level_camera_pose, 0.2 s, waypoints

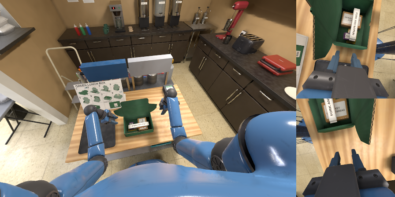R 118 731 426, -17 98 -3, -19 0 98, 38. L -262 745 347, 49 87 10, 19 1 -98, 38. Base. Camera 896, 0 79 61, 100 0 0
R529683357483598497481500598038 L434686337549587510519501402038 B500500500

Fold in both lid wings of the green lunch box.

R529683357483599497481500598038 L425685337557581511519500402038
